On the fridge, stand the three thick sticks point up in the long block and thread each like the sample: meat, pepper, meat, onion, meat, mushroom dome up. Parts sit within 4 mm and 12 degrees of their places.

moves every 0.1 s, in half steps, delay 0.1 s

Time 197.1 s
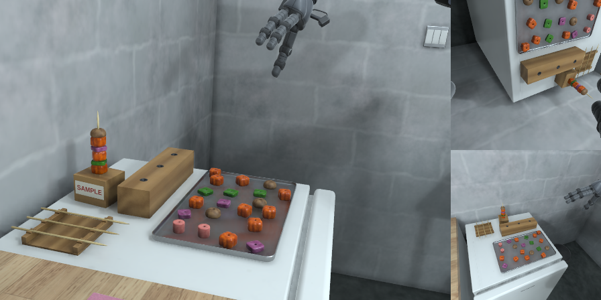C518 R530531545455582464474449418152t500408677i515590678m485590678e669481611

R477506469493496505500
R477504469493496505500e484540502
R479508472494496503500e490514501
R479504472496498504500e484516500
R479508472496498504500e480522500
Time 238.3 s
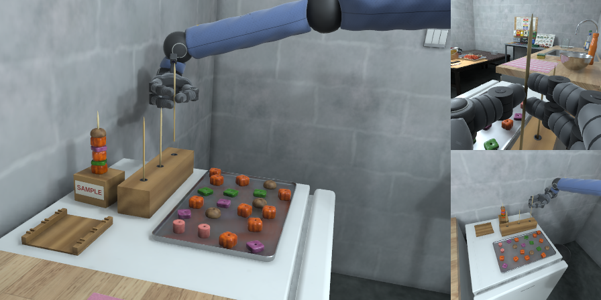C518 R472556516516501401401500484000t500488676i515510677m485510678e571500578

R505512494
hold
hold
R500496498500500500500
R500498496
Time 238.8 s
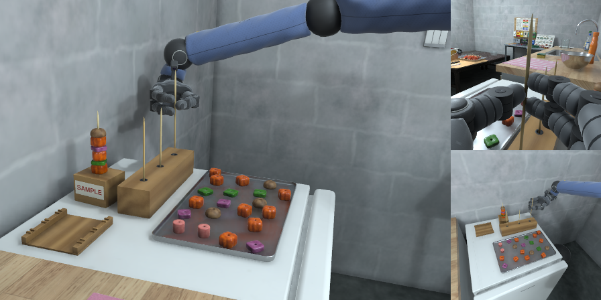C518 R472559516516500401401500484000t500488676i515510677m485510678e570502577

R500504496
R502506496
R502506496
R502506498
R502506498
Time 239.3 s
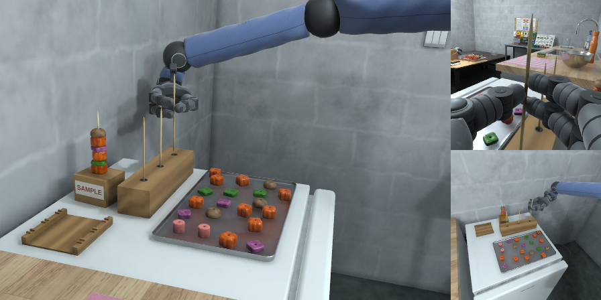C518 R472561516516500401401500484000t500488676i515510677m485510678e569503576

R502506496
R502508496
R502508498
R502506498
R502504496
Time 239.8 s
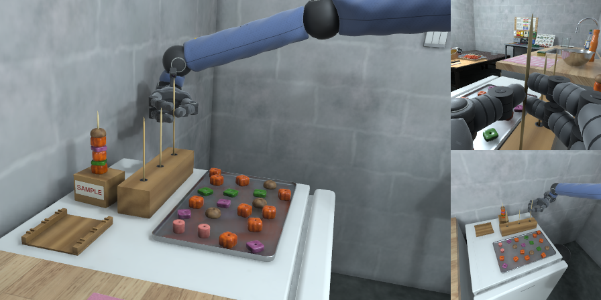C518 R471564516516500401401500484000t500488676i515510677m485510678e568504575

hold
hold
hold
R504506498
R504520498
R504530496
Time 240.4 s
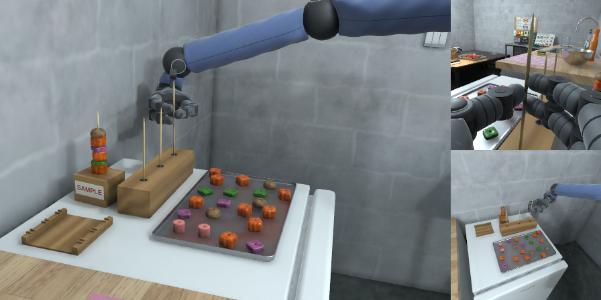C518 R472566516516500401401500484000t500488676i515510677m485510678e568505575

R502536496
R502534496
R502530496
R504518498
R502504498
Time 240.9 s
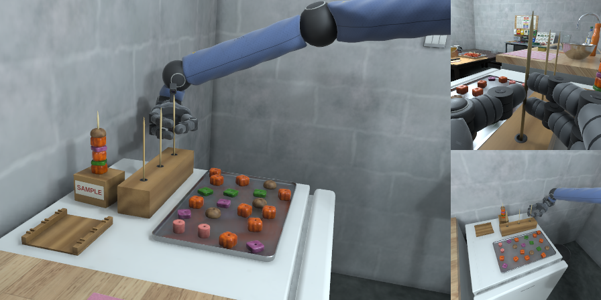C518 R472576516516500401401500484000t500488676i515510677m485510678e566510572

hold
hold
Rt500507497i500495498m500495498
Rt500502499i500499499m500498499
R502494496t500499500i500501500m500501500
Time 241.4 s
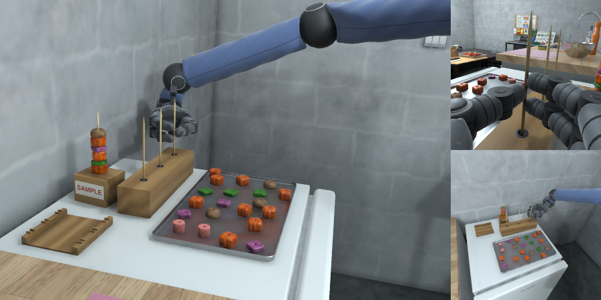C518 R472576516516500401401500484000t500488676i515510677m485510678e566510572

R502492500t500498500i500503500m500503500
R501488512t500497500i500504500m500504500
R497480524t500496500i500505500m500505500
R498470522t500487500i500513500m500513500
R500462514t500487500i500513500m500514500
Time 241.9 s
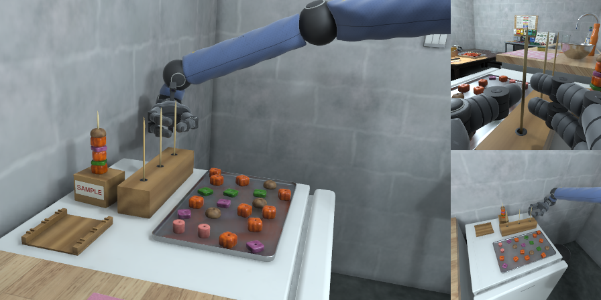C518 R471573520516500401401500484009t500483676i515515677m485514678e566508572

R504442502i500510501
R505426492
R508412481
R511408469i500501500
R517420456504498502500
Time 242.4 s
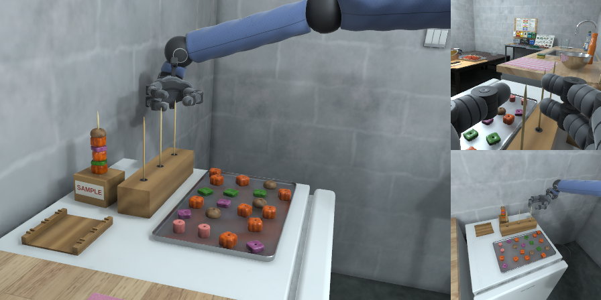C518 R472555519516500401401500484033t500471676i515526678m485527678e570500577

R521440442507494507500
R522466432518486516500
R522488428527478525500
R522500430535476530500
R521512436539476533500e459398453
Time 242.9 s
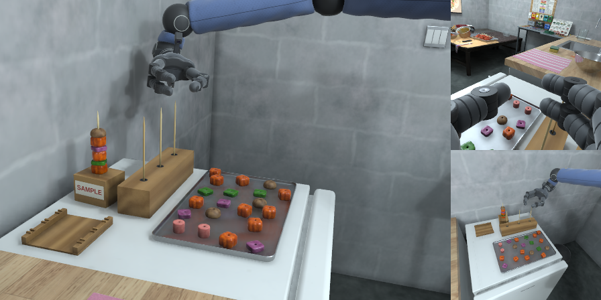C518 R477546502526519405405489471033t500471676i515527678m485527678e572488579

R520518444540474535500
R520524444544470535500
R520528446546470537500
R518532448546470537500
R517536452546470537500
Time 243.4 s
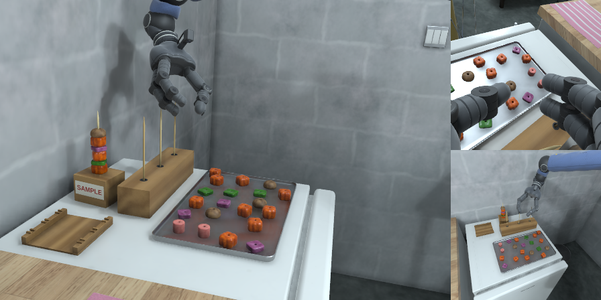C518 R482554488534562430422477442034t500471676i515527678m485527678e564462569

R517538452546470537500
R517542452546470539500
R517544454546470539500e475470457
R519552456546472537500e469480452
R519564456544472537500
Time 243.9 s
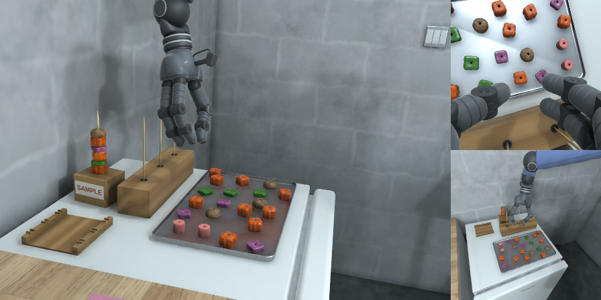C518 R486568476520594472451485414034t500471676i515527678m485527678e559446556

R517570458538474534500e458512447
R514572467527482525500e460540463
R510566481517490514500
R505548491
R505530494
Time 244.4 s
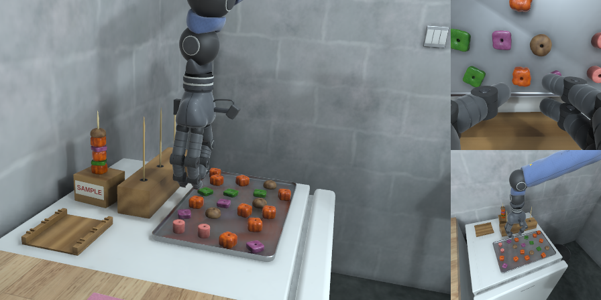C518 R488587469500600500468500405034t500471676i515527678m485527678e549449544

R502512496
hold
hold
hold
R506508503
R507518509500502500500
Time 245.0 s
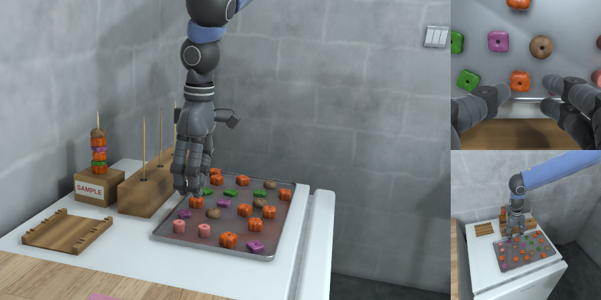C518 R489590469500600500468500405034t500471676i515527678m485527678e547452543

R507524507500504500500
R504524502
R502522500
R502518498e494512497
R502508498
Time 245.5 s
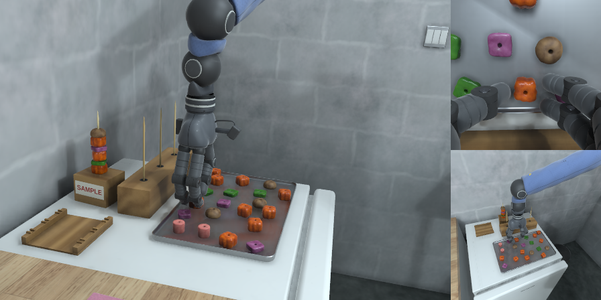C518 R489597471500600500466500406034t500471676i515527678m485527678e547456545

R502500498
hold
hold
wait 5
Rt500504500i500495500m500495500
hold
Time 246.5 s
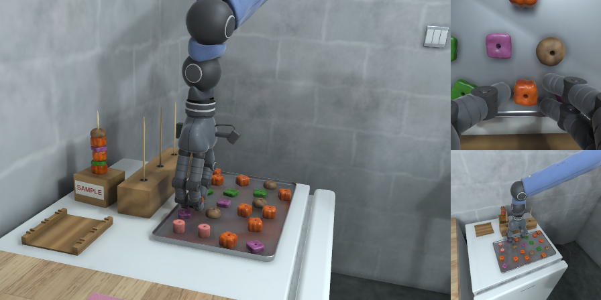C518 R490598471500600500466500406033t500471676i515527678m485527678e546456544

Rt500504500i500495500m500495500
Rt500504500i500495500m500495500
Rt500504500i500495500m500495500
Rt500504500i500495500m500495500
Rt500499500i500494500m500500499
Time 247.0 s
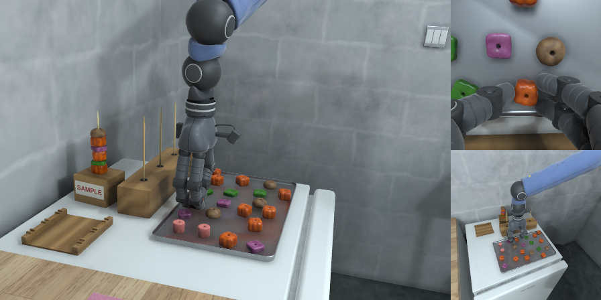C518 R490598471500600500466500406021t500477677i515520678m485521679e546456544

R500498500t500502499i500498499m500498499
Rt500506498i500497498m500495498
R502498498
R502488496m500496499
R502474498
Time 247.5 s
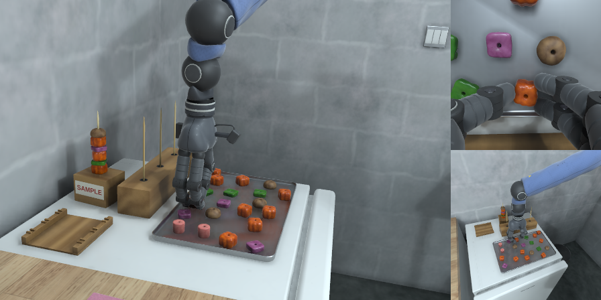C518 R489598471500600500466500406019t500477676i515518678m485520678e546456544

R502454498
R502434498
R496416498e518452502
R490404499500502500500e518446498
R484396498502504500500t500507498i500496499m500495499e519448496
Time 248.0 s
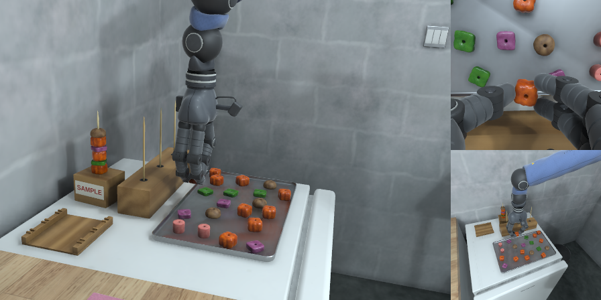C518 R489582471500600500466499406019t500477676i515518678m485520678e550448546

R476396499500504500500i500495498m500494498e515450490
R466402500500504498500t500507497
R454406499500506498500t500507497i500494498m500493498
R444416500
R431426502502504500500i500495499e487470454
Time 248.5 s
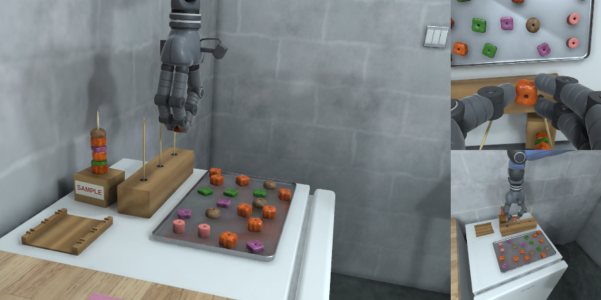C518 R479555472500600499462499408018t500478676i515518678m485520678e554434543

R423448502502504500500e478480447
R424474500e468500446
R434494501502502502500e469514456
R452506501e475518469
R474508501
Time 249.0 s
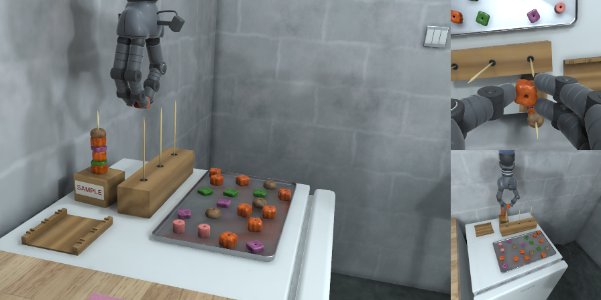C518 R459546473500600500460500409018t500478676i515518678m485520678e549430530

hold
hold
hold
hold
R503500494
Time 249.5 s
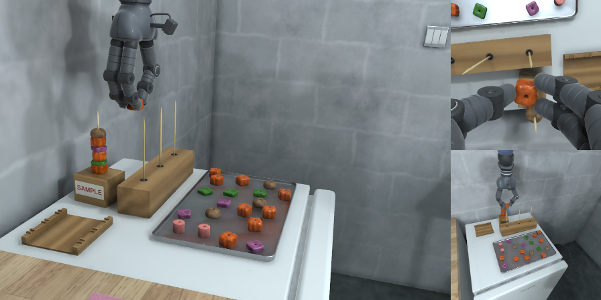C518 R457547473500600500460500408018t500478676i515518678m485520678e547431529

R507500493
R511498493
R511498491
R511498491
R511498491
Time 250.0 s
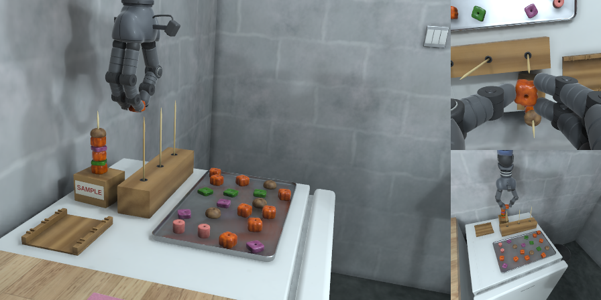C518 R458548472499600500460500409018t500478676i515518678m485520678e548431529

R511498491
R511498491
R511498491
R511498491
R509500493
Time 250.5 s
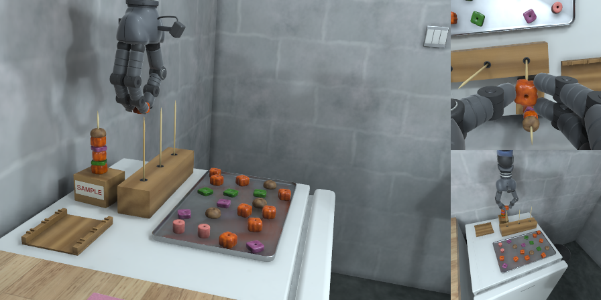C518 R461548470499600500460500409018t500478676i515518678m485520678e548431530

R507502495
R504506496
R502508496
R502508496
R502506498
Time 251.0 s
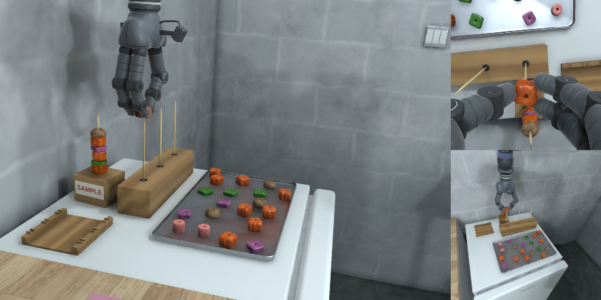C518 R462550469499600500460500409018t500478676i515518678m485520678e548432530

R502504498
hold
hold
hold
R504506496
R502522496
